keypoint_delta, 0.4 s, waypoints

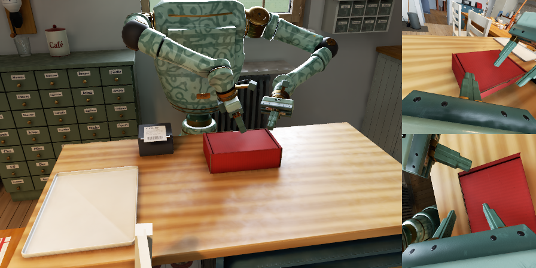R 128 488 1030, 36 92 16, 13 12 -98, 63. L 236 499 1031, -36 40 -84, -92 0 40, 0. Base. Camera 593, -1 45 89, 100 2 0

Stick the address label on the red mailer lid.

R394478473554459507517489546 L480454487495539529493539525 B500500500
